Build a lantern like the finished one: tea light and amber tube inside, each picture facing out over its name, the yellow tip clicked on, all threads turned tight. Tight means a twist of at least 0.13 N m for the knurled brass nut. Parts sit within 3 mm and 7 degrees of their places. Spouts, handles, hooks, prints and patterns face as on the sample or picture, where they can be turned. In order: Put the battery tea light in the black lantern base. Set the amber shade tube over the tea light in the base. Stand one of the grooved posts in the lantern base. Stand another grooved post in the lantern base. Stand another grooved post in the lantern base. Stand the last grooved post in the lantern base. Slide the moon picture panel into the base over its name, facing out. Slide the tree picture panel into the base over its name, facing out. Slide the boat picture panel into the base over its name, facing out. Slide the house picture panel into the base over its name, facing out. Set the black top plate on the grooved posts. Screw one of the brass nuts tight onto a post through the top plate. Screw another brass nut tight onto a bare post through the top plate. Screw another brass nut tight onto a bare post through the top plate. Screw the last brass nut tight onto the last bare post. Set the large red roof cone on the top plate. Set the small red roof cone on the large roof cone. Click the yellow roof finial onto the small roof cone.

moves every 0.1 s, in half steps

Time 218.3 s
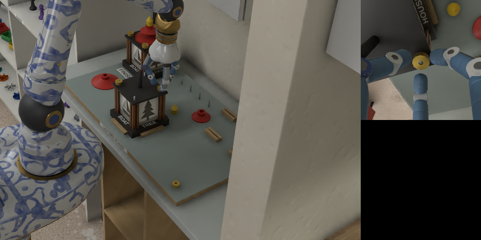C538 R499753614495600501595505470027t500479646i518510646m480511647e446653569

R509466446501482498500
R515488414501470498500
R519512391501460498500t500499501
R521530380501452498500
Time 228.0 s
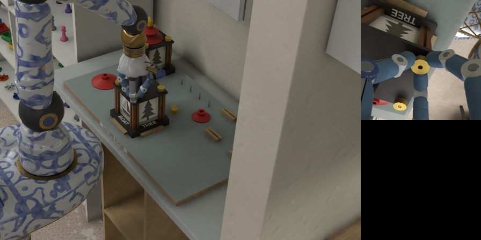C538 R480757601502600506410504456016t500484646i514508646m486508646e428649554

R500500500502534501500
R500500500502556504500
R500500500502574504500
R500500500501592506500
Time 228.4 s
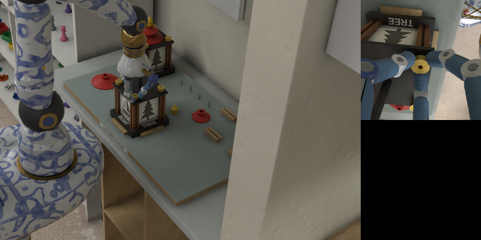C538 R480757601502600506400502491016t500484646i514507646m486508646e427649554

R500500500501608506500
R502500501502614508500
R500500500502616508500
R500500500502616508500i489493495m510490494
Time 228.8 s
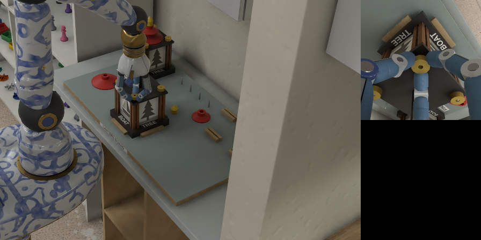C538 R480757601502600506424497565016t500484646i514507646m486508646e427649554

R500500500501616506500
R500500500501616506500
R500500500502616508500
R500502500502616508500
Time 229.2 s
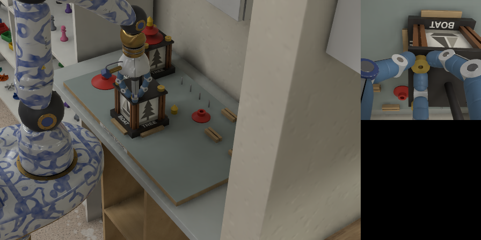C538 R480757601502600506497494600016t500484646i514508647m486508647e427649554

R502502501503616507500
R500500500503616507500
R500500500502616508500
R502502501502616508500
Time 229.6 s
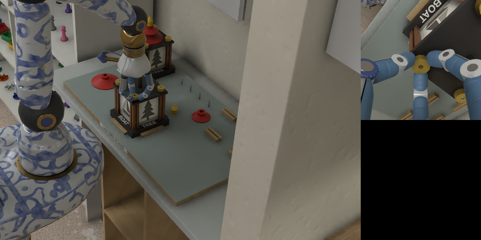C538 R480757601502600506565494576016t500484646i514508647m486508647e427649554

R502500501501614506500
R500500500501614506500
R500500500503616507500
R502500501503616507500
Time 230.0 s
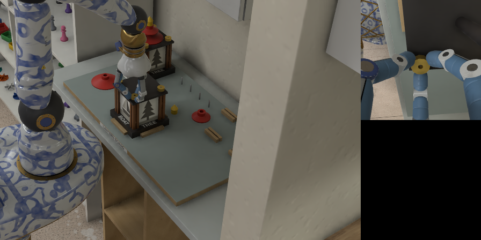C538 R481757601502600506600498493016t500484646i514508647m486508646e427649554

R502502501502616508500
R502502501502616508500
R500500500503616507500
R500500500501616506500
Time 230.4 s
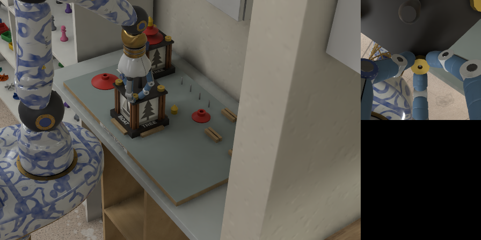C538 R481757601501600506570503429016t500484646i513508647m486507646e427649554

R500500500503616507500
R502500501503616507500
R500500500502616508500
R502500501502616508500
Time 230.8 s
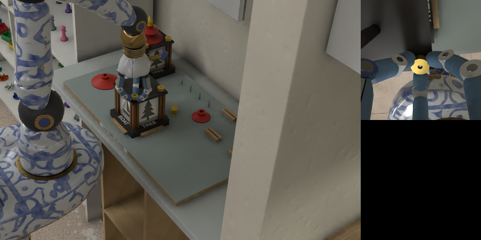C538 R481757601502600506484506402016t500484646i513508647m486507646e427649555

R502500501501608506500
R500500500501570503500
hold
hold
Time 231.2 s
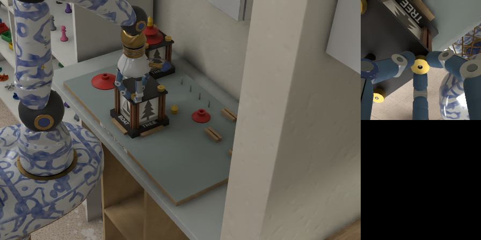C538 R480757601502600506437506423016t500484646i513508647m486508647e427649555

R502500501500500500500
hold
hold
R500498500500490500500t500508496i493494495m508493495
R500494500501474498500t500503499i497498499m503498499
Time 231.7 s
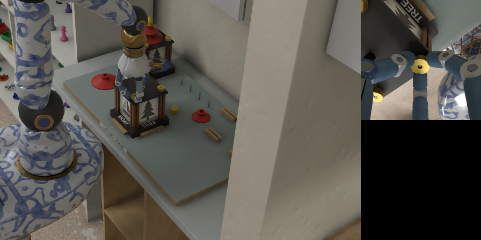C538 R480757601502600506441506420016t500484646i514508647m485507647e427649555

R500490500501438496500t500499500i501500500m500501500
R499486497499400494500t500499500i501500500m499501500
R498490496497380493500t500498500i502500500m499501500
R499496497498378492500t500498500i502501500m498501500
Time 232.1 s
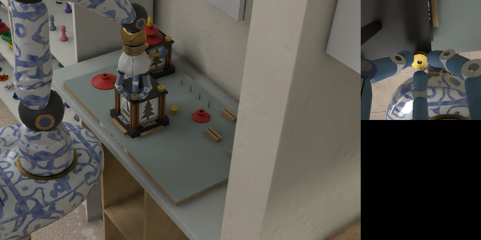C538 R480755600502600506507506400020t500482647i515509647m484508647e426649554

R500498500500378493500i504502500m497502500
R500498500499378494500t500498500m498502500
R500500500497376493500
R500500500498376492500
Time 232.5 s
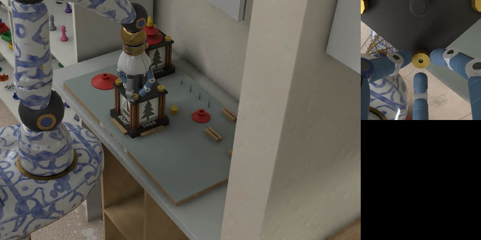C538 R480754600502600506575503433025t500480647i518510647m482510647e426649553

R500500500498376492500
R501500498500378493500
R501500498499378494500
R500500500497378493500
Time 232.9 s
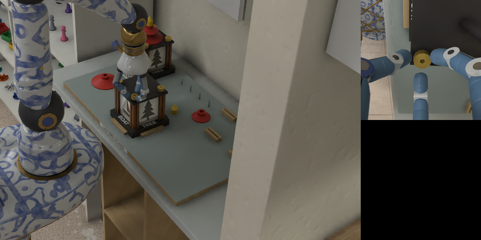C538 R480755600502600506599498515026t500479647i518510647m482510647e426649553

R500500500498376492500
R500500500498376492500
R500500500498378492500
R500500500498378492500
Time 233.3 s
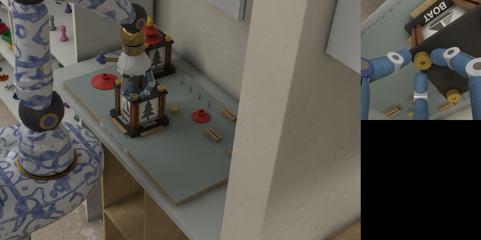C538 R480755600502600506541494591026t500479647i519510647m482510647e426649553

R500498500497376493500
R500498500497376493500
R500500500497378493500
R500500500498378492500
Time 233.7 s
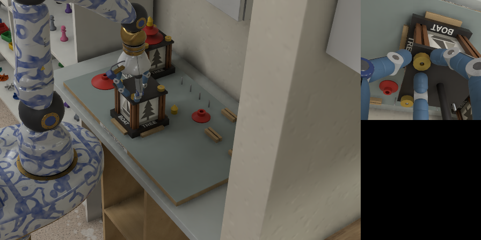C538 R480755600502600506455496589026t500479647i519510647m482510647e426649552

R500500500500378493500
R500500500500376493500
R501504503498376492500
R501508503498376492500
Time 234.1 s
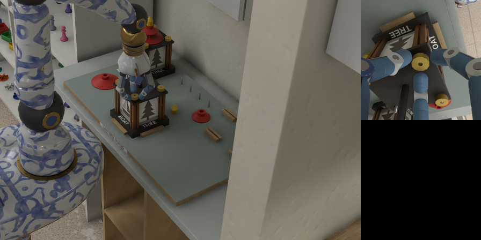C538 R480755600502600506405500532026t500479647i519510647m482510647e427649552

R501510503498378492500
R501508503497386493500
R501504503499426494500
R500502500499470497500
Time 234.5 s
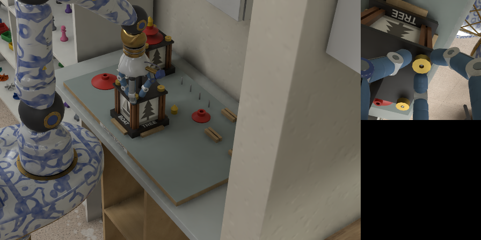C538 R481757601502600506410504457026t500479647i519510647m482510647e428649553

hold
R500498500
Rt500504500i497498500m503498500
R500498500502504501500t500506500i495497500m505497500
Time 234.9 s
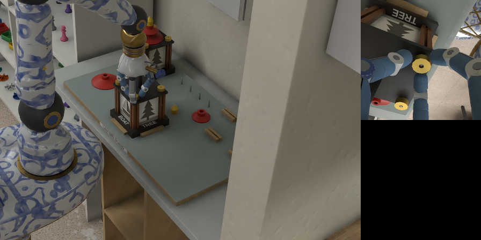C538 R480756601502600506410504456025t500480647i518510647m482510647e428649553

R500500500502510501500i495497500m505497500
R500500500499514502500t500501499i494497499m506497499
R500500500499524502500t500503498i496498498m503498498
R500500500502560504500t500507497i492496496m507496496
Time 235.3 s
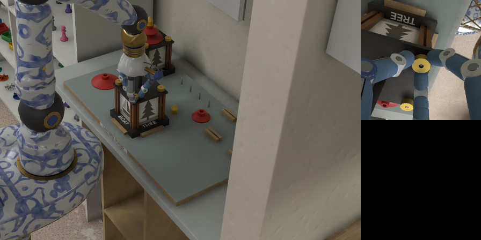C538 R480756601502600506404503471018t500483647i516508647m486508647e428649553

R500500500503598507500t500511496i487494493m511493494
R500500500502618508500t500511495i485494492m513492492
R500500500500622507500
R499498502500622507500m512491493
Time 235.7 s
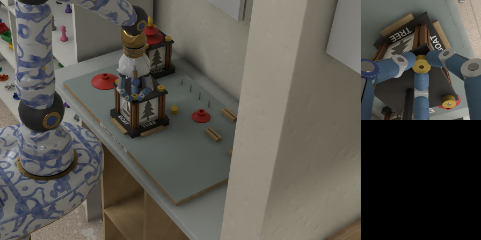C538 R481757601502600506409499542015t500485646i515507647m487509647e428649553

R499498502502622508500
R500498500503622507500
R502498501503622507500
R501500503502622508500
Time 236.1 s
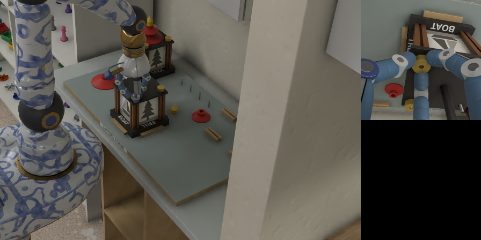C538 R480757601502600506485494599015t500485646i515507647m487508647e428649553

R502500501502622508500
R502498501502624508500
R502498501503624507500
R502498501503624507500
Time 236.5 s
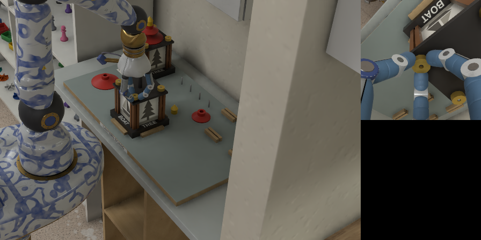C538 R480757601502600506567494574015t500485646i515507647m486508647e428649553

R501498503503622507500t500510496i485496493m512491493
R501500503502622508500
R502500501502622508500
R500498500503622507500
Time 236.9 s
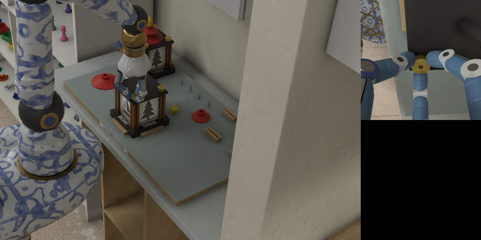C538 R480757601502600505600499496015t500484647i514508647m486507647e428649554

R500498500503622507500
R500500500503622507500
R500500500502622508500
R500500500502624508500
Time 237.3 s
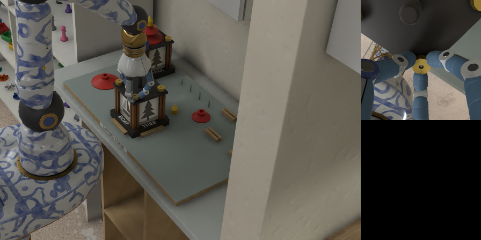C538 R480757601501600506569503428015t500485647i514508647m486508647e428649554

R500500500503624507500
R500498500501622506500
R500498500500622507500
R500500500502622508500
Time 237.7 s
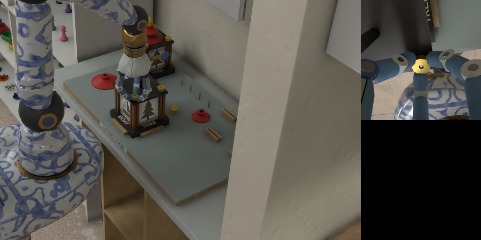C538 R481757601501600506477506403015t500485647i514508647m486508647e428649554

R500500500503614507500
R500500500501574503500
hold
R500498500500504500500
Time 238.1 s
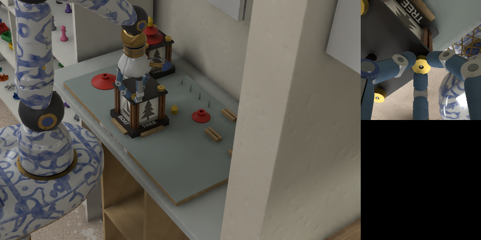C538 R481757601502600506438506422015t500485647i514508647m486508647e428649554

Rt500506497i490497495m509493495
Rt500505498i493498497m507495497
R498498499500490500500t500502499i497499499m503498499
R498496499501474498500t500499500i501500500m500501500
